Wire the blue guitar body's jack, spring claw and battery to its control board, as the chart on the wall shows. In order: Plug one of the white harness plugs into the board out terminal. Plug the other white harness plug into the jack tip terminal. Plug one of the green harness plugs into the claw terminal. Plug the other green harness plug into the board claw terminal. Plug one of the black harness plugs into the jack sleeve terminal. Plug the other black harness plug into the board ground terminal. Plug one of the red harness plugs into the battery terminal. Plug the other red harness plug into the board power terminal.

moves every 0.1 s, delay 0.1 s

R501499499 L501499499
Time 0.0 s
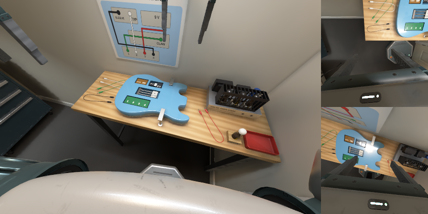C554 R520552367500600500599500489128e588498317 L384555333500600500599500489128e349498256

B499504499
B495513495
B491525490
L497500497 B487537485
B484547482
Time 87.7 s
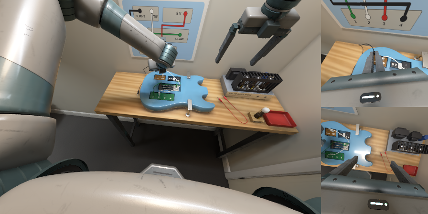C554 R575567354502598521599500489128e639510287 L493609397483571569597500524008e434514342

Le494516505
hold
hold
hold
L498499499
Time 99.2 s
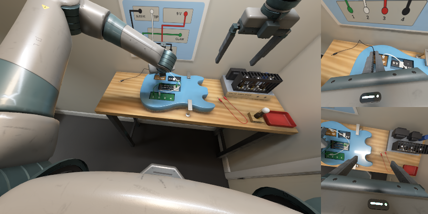C554 R576567354502598521599500489128e640511287 L493613397484570569597500523008e431523345

L499510500
L499508499
L499505499
hold
hold
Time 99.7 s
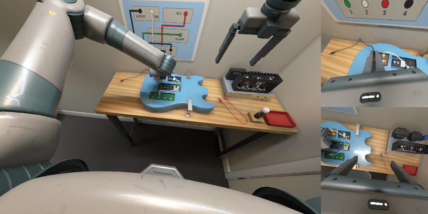C554 R576567354502598521599500489128e640511287 L493616397484570570597500523008e431525345

hold
hold
hold
hold
hold
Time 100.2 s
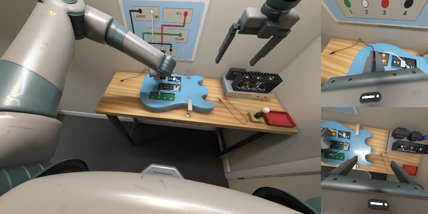C554 R576568354502598521599500489128e640511287 L493616397484570570597500523008e431525345

hold
hold
hold
hold
hold
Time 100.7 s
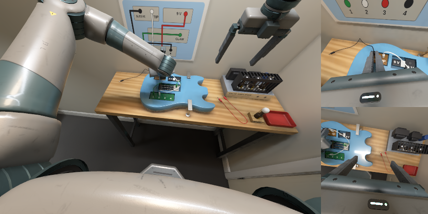C554 R576568354502598521599500489128e640511287 L493616397484570570597500523008e431525345

hold
hold
hold
hold
L499506499
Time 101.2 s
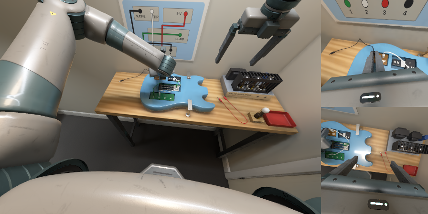C554 R576568354502598521599500489128e640511287 L493616397484570570597500523008e431525345

L499511499e504507502
L499515499e504508502
L499516499
hold
L499512499
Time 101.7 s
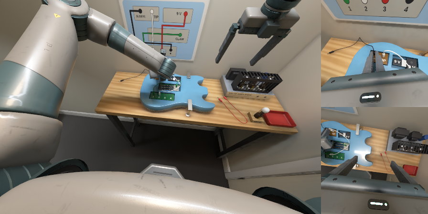C554 R576567354502598521599500489128e640511287 L493619398483568571597500523008e433527346

hold
hold
L499504499
L499498499
L499497499
